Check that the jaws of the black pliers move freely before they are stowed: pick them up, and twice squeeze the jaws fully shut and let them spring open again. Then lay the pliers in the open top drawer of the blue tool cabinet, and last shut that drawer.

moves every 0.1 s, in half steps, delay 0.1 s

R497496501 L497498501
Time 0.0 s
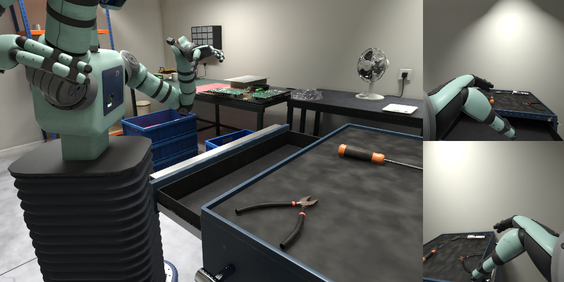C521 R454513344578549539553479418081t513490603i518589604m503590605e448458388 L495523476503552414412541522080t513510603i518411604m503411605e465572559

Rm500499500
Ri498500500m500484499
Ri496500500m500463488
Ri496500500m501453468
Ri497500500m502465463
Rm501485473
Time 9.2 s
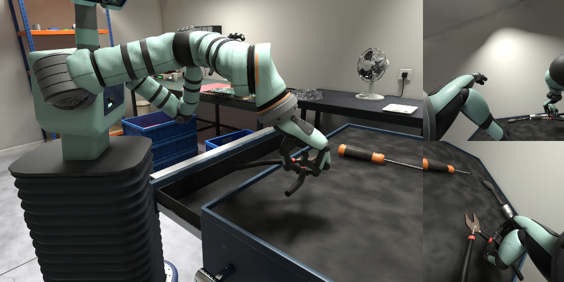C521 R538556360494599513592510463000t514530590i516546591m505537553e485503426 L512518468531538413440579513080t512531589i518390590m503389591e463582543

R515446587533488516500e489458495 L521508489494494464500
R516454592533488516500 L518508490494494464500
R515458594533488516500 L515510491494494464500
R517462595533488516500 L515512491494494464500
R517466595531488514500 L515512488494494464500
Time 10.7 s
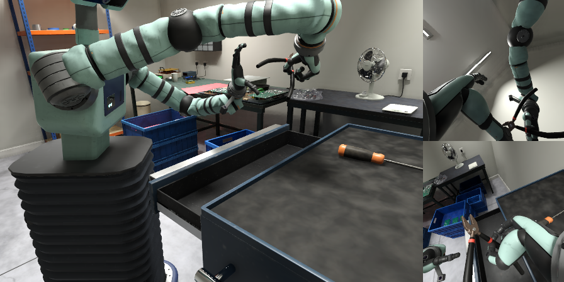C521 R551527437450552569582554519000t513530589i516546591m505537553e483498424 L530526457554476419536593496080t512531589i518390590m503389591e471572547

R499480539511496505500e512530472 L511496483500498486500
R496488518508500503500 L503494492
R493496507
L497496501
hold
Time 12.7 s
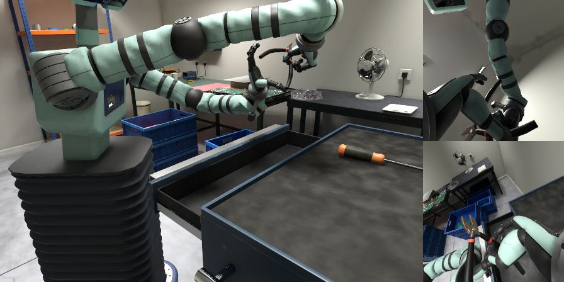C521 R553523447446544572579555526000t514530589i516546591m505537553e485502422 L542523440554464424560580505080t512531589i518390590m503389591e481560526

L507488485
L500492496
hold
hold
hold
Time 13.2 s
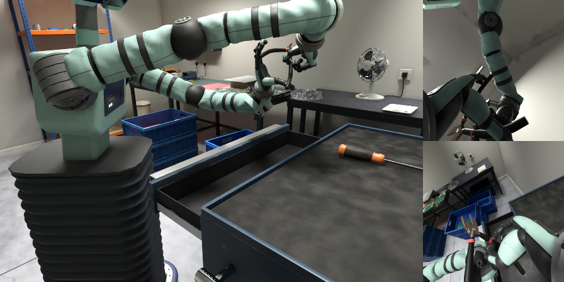C521 R552523447446544572579555526000t514530589i516546591m505537553e485502422 L544521435555465424560580506080t512531589i518390590m503389591e482557520

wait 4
L496498502t500495505i500507506m500505505
Rt505515492i503485489 L498498503t500490508i500513509m500511508
L498498503t500489508i500514510m500512509
L496498502t500492505i500514508m500513508
L496500502t500495503i500512507m500512507
L498500503t500496502i500512505m500512505
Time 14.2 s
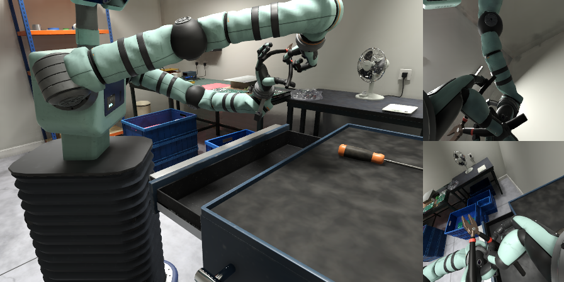C521 R552523447446544572579555526000t515530590i516546591m505537553e485502422 L545522435555465424560580506080t512520598i518406601m503404602e482557520

L501502503t500495503i500512503m500512503
L501502503t500494503i500501500m500511500
L501504503t500493504i500493498m500512500
L500504504t500492503m500511500
L500504504t500488502m500505500
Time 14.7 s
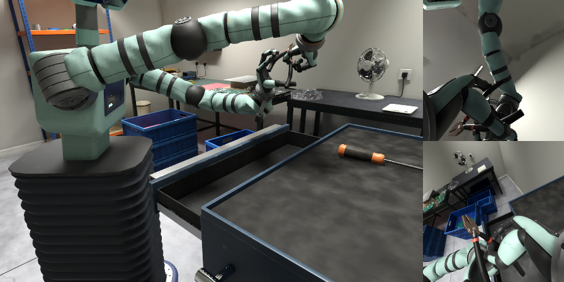C521 R552523447446544572579555526000t515530590i516546591m505537553e485502422 L546523436555465424560580506080t512512603i518413605m503423605e482557520

L501504503t500489501m500504500
L499502502t500488500
L498502503t500495500i500501500m500501500
L498502503t500495501i500507502m500503499
Lt501486501i500513503m500506499
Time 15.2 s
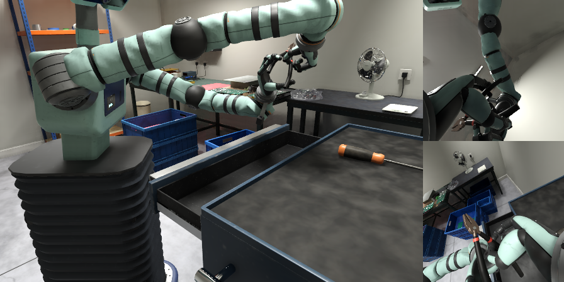C521 R552523447446544572579555526000t515530590i516546591m505537553e485502422 L546525436555465424560580506065t513497605i518411604m503427605e482557519

Lt501479500i499515503m500508499
hold
Lt501479497i499512501m500506499
L499496502i499512501
Lm500504500
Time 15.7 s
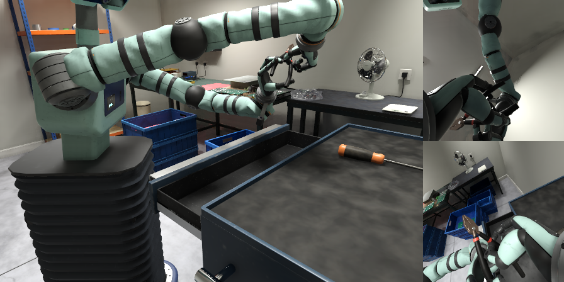C521 R552523447446544572579555527000t515530590i516546591m505537553e485503421 L547525436555465424560580506052t512493605i518420607m503435604e482557519

Lm500503500
L496496502
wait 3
Lt501482498i499509501m500502500
Lt501492500i500504501m500501500
Lt500501500i500499500m500499500
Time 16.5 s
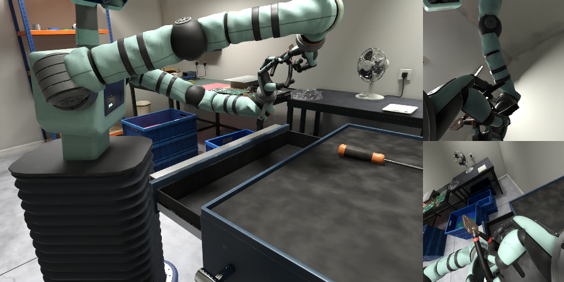C521 R552523447446544572579555527000t515530590i516546591m505537553e485503421 L547525436555465424560580506053t512493605i518420607m503435604e482557519

Lt500501500m500499500
L497496501t500502500i500498500m500498500
Lt500502500i500498499m500498500
Lt500505500i500495498m500495500
Lt500512499i500485492m500484500
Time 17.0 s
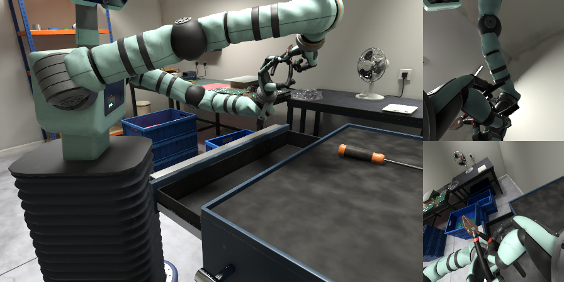C521 R552523447446544572579555526000t515530590i516546591m505537553e485503421 L547525436555465424560580506060t513497605i518417606m503431605e482557519

L494492501t500516497i499478487m500476499
L491488499t500518494i499472477m500476496
L491488499t500518491i500483487m500476490
L491488499t499518489i500493495m500482489
L491488499t499513490i500501502m500488491
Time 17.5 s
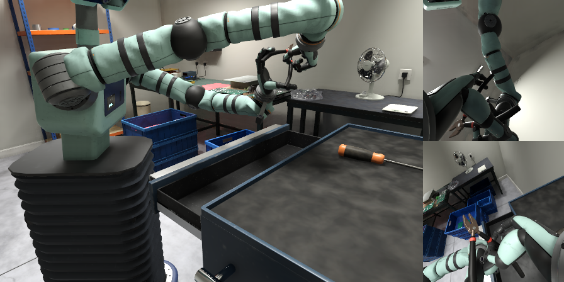C521 R552523447446544572579555526000t515530590i516546591m505537553e485502422 L546523436555465424560580506080t512523597i518388587m503396597e482557519

L493490500t501507493m500493494
L493490500t501504495
L491488499
L491490499t500501499
L494492501
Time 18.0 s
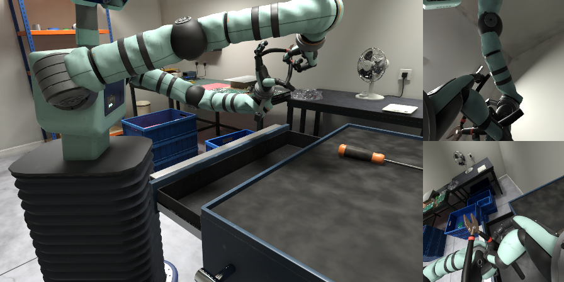C521 R552523447446544572579555526000t515530590i516546591m505537553e485502422 L545522435555465424560580506080t513531589i517390589m503389591e482557520

hold
hold
hold
L496496500t500495505i500505505m500506505
Lt500490509i500511509m500512509
Lt500489508i500512509m500512509
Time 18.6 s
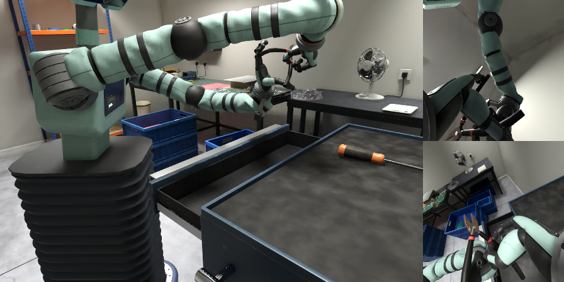C521 R552523447446544572579555526000t515530590i516546591m505537553e485502422 L545521435555465424560580506080t513527593i517394594m503394595e482557520

L496498502t500492505i500513508m500513508
L498500503t500495503i500513508m500512507
L499500502t500496502i500512506m500512505
L499502502t500496502i500512504m500512502
L501504503t500494503i500499499m500511500
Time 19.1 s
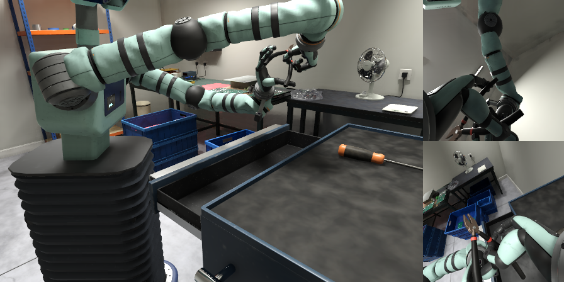C521 R552523447446544572579555526000t515530590i516546591m505537553e485502422 L545522435555465424560580506080t513517600i518413605m503414605e482557520

L501504503t500493504m500512500
L500502504t500492503m500511500
L500502504t500489502i500497499m500505500
L500504504t500488501i500498499m500501500
L499504502t500489501m500499500
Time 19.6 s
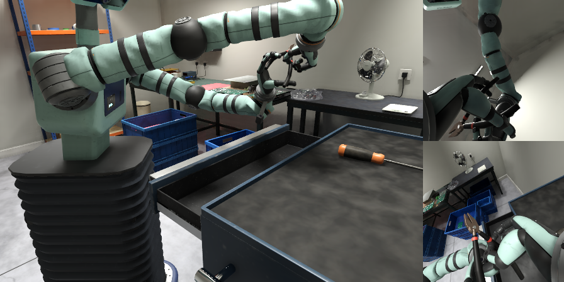C521 R552523447446544572579555526000t515530590i516546591m505537553e485502422 L546524436555465424560580506074t513504605i518408602m503426605e482557519

L499504502t500491499
Lt500494499i500498499
L498498503t500501501i500502501m500503500
Lt500494502i500508503m500506500
Lt501484500i500514504m500509499
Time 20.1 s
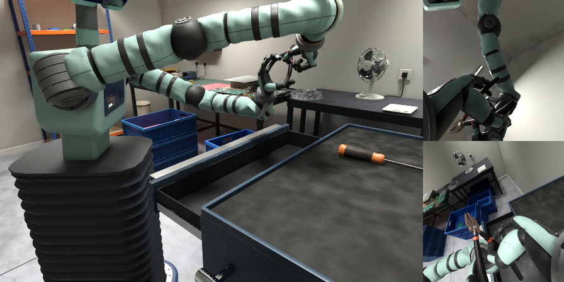C521 R552523447446544572579555526000t515530590i516546591m505537553e485502422 L547525436555465424560580506066t513496605i518408602m503426605e482557519

Lt501481499i500513503m500508499
Lt501482496i500512503m500510498
Lt500488497m500508499
L494496501499502502500t500497500i500502501m500502500
Lt500501501i500498499m500497501
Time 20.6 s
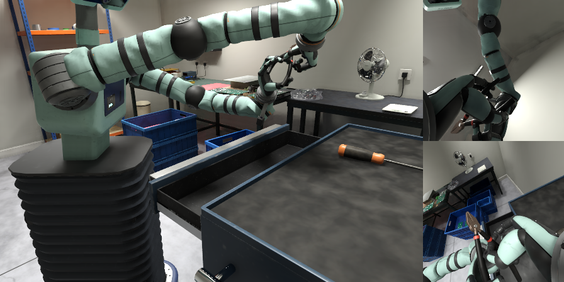C521 R552523447446544572579555526000t516530590i516546591m505537553e485502422 L547525436555465424559580506048t513487605i518419606m503433604e482557519

Lt500501501i500497499m500496500
Lt501501501i500497499m500496500
Lt501502501i500497500m500497500
Lt500507500i500495499m500492500
Lt500518498i499489496m500482501
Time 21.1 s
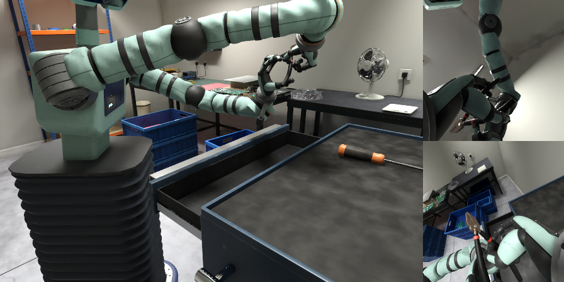C521 R552523447446544572579555526000t516530590i516546591m505537553e485502422 L547525436554465424559581505060t513492607i518412605m503426605e482557519

Lt500523494i499484491m500479497
L494492501t500524491i499480486m500482495
L493488500t500521488i500480482m500481489
L491488499t497518488i500489490m500483489
L491488499t499512491i501498498m500488491
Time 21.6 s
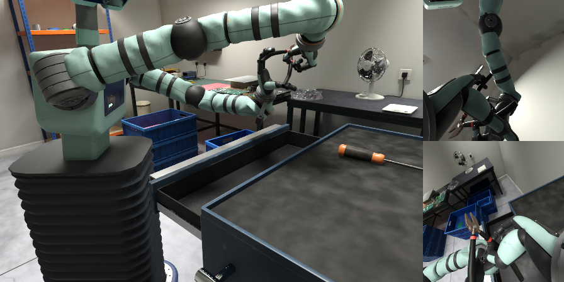C521 R552523447446544572579555526000t516530590i516546591m505537553e485502422 L546524436555465424559581505080t513525594i517387586m503395596e482557519

L491488499i500503503
L491488499
L493488500
L493490500
L493490500
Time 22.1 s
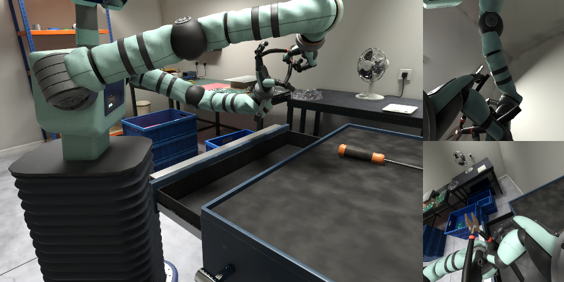C521 R552523447446544572579555526000t516530590i516546591m505537553e485502422 L545522435555465424559581505080t512531589i517390589m503389591e482557520

hold
L496494500
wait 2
L496496502
hold
Re506516494
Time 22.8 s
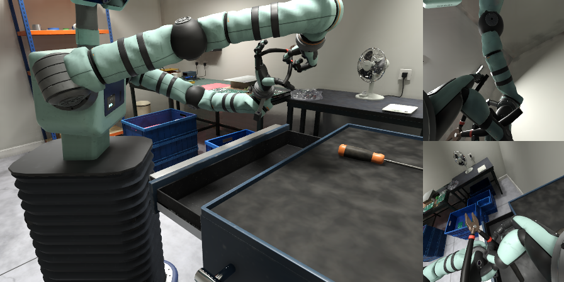C521 R552523447446544572579555526000t516530590i516546591m505537553e485502422 L544521435554465424559581505080t512531589i517390589m503389591e482557520

R493498500e508526495
Re509528494
Re507528493
Re508528491
Re507526488
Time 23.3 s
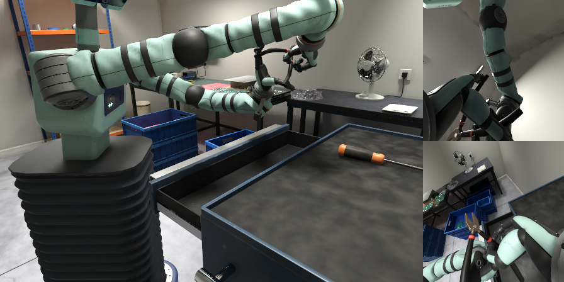C521 R553523447446544572580555526000t516530590i516546591m505537553e487509422 L544521435554465424559581505080t512531589i517390589m503389591e482557520

Re507524485
Rt502515492i503484488e506522483
Re504520482
R491498499e506516483
Re504516482
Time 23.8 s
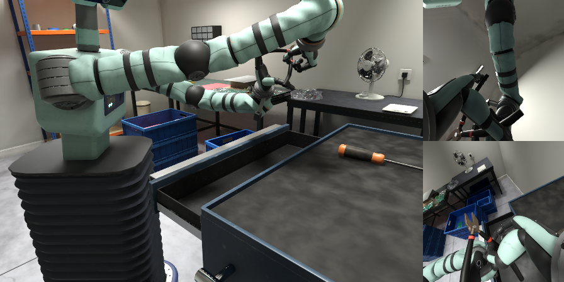C521 R553523447446545571580555526000t516530590i516546591m505537553e488514419 L544521435554465424559581505080t512531589i517390589m503389591e482557520

Re504512479
Re503508480
L488500509
L477504519501498498500
R490488505498498499500 L463512536
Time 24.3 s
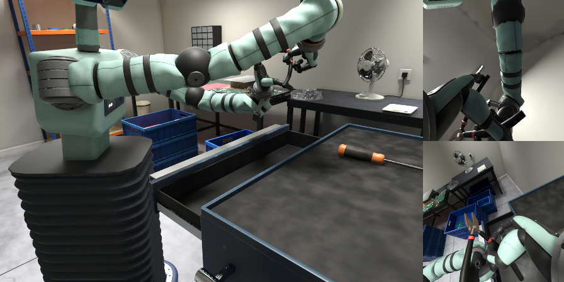C521 R553523447446544572580555526000t516530590i516546591m505537553e488518416 L542522437555465424559580506080t512531589i517390589m503389591e481560523

R486480510497494493500 L447524555
R482470514494488487500 L438534565502500501500
R478464520493482481500 L441540569504498505500
R482468522491480476500 L444544571509496512500
R486480519491478476500 L449548572513494520500
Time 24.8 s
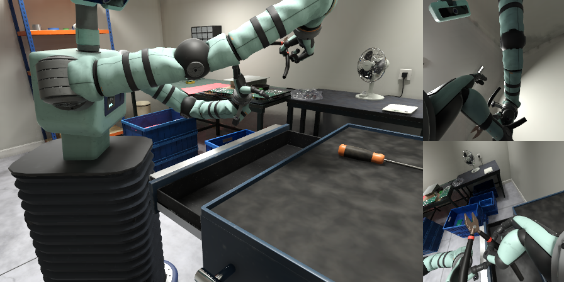C521 R550516451445556561583545534000t516530590i516546591m505537553e488512418 L528533454559472424554583511080t512531589i517390589m503389591e469575546

R491492518490476475500 L456550567515492526500
R495502516491476473500 L464550562516492527500
R496510514491478473500 L469548558518492528500
R499518513490478475500 L474546554518492528500
R502526513490476475500 L478544550518492528500
